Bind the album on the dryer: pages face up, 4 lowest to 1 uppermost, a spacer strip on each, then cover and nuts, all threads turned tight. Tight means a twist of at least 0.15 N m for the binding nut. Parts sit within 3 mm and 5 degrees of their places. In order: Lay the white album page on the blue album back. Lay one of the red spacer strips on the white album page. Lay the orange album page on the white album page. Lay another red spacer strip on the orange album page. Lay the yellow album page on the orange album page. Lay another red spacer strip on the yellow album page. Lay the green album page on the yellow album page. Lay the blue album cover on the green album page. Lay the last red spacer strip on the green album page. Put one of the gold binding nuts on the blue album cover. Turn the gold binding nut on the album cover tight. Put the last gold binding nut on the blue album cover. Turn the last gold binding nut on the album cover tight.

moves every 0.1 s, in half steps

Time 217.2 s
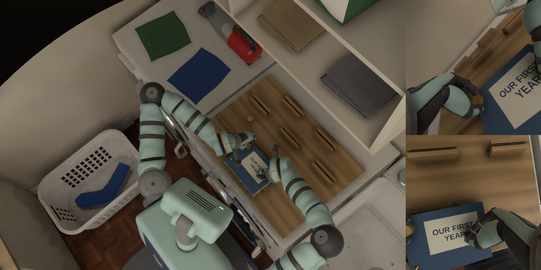C566 R500891372426562527558579478000t513532603i518541605m504536603e546820297 L489890401500600500424500436016t513476604i521447605m505447605e414825423

L500500497500528500500t503478492
L499502496500538500500t503477491
L501500494500542500500
L501500494500542500500
L501502494500542500500t498478492i497514495m500511495
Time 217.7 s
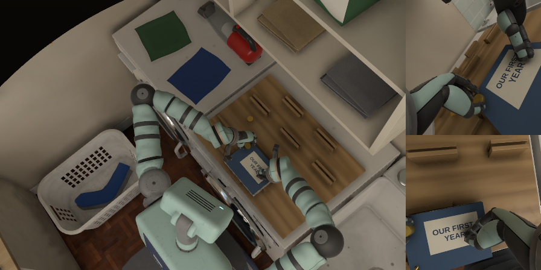C566 R500891372426562527558579478000t513532603i518541605m504536603e546820297 L489890401500600500406501467016t518476604i521446606m504449605e405826422

L502502493500544500500
L502502493498544501500
L502502493498544501500t493478492m501509496
L501502492500542500500
L501502492500542500500t490478491e481498495
